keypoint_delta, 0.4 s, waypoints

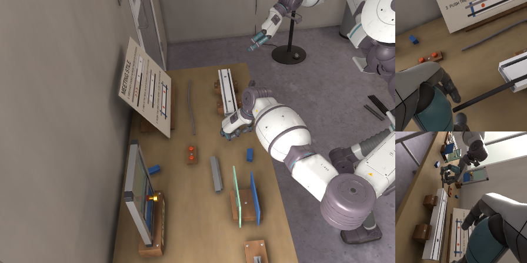R 169 822 1329, -69 71 10, -30 -16 -94, 47, tips 22 11 154, 22 104 155, 9 55 93. L 76 990 932, 26 94 22, 95 -28 10, 11, tips 24 -36 133, 26 -81 136, 9 -55 93. Base. Camera 1024, -7 71 70, 100 10 0

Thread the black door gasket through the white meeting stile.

R500500500501501505498500497t500500500i500500500m500500500 L500500500496501499504499500t500497500i501504500m500500500 B500500500
